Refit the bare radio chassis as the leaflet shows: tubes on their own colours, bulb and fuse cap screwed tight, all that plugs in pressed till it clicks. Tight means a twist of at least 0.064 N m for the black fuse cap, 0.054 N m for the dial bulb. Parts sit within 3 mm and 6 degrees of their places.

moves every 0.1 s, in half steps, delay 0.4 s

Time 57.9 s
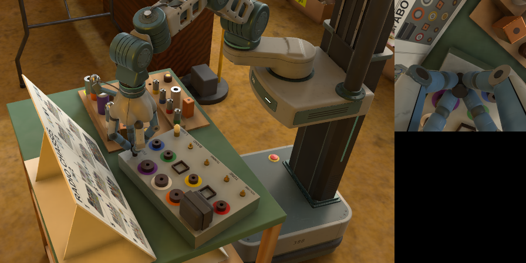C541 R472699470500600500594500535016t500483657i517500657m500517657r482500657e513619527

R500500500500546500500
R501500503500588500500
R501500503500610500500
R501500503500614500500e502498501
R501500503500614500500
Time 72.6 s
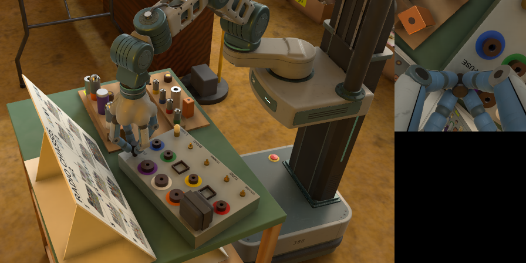C541 R472700470500600499544500410016t500482657i517500657m500517657r482500657e514618527

R499498502500614500500e500500500
R500498500500614500500
R500498500500614500500
R500498500500614500500
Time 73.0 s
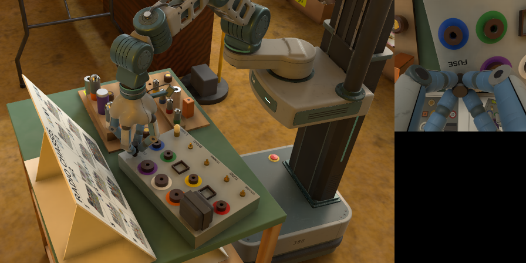C541 R472700470500600499463499407016t500482657i517500657m500517657r483500657e514616526

R500498500498614499500
R499498502498614499500
R500498500500614500500
R500498500500616500500
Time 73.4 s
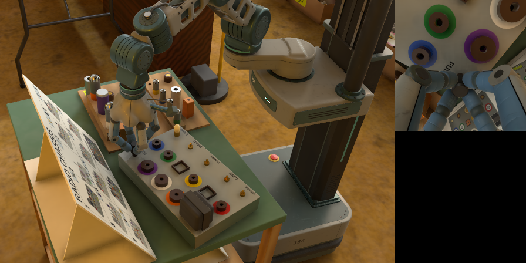C541 R472700470500600500406500465016t500482657i518500657m500517657r483500657e515615525

R500498500498616499500
R500498500498614499500
R500498500500614500500
R500498500500614500500
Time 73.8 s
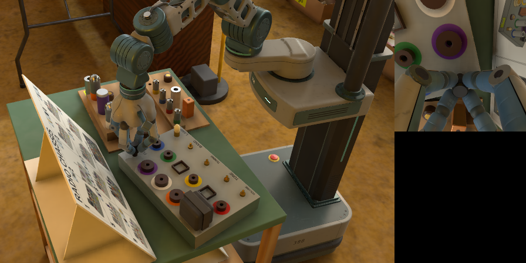C541 R472700470500600500411500546016t500482657i517500657m500517657r483500657e515614524

R500498500500614500500e501498498
R500498500500606500500
R500498500500568500500
R500498500500526500500
